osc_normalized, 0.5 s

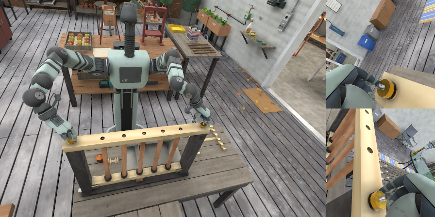R 604 -330 1160, 0 -1 -100, 66 75 0, 40, tips 13 5 104, 13 77 105, 5 37 62, -8 34 55. L 610 298 1159, 0 0 -100, -42 -91 0, 38, tips 13 -5 105, 11 -75 105, 5 -36 62, -8 -34 55. Base. Camera 1132 -149 1814, -67 29 -68, 26 95 15

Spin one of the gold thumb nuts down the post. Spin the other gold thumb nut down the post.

[0.012, -0.109, 0.000, 0.000, 0.000, 0.000, 0.35, 0.000, 0.000, 0.000, -0.003, -0.025, 0.000, 0.000, 0.000, 0.000, 0.000, 0.000, 0.000, 0.051, -0.103, -0.005, -0.012, -0.008, -0.005, 0.41, 0.000, 0.000, 0.000, 0.006, 0.013, -0.002, 0.000, 0.000, 0.000, 0.000, 0.000, 0.000, 0.000, 0.000, 0.000]
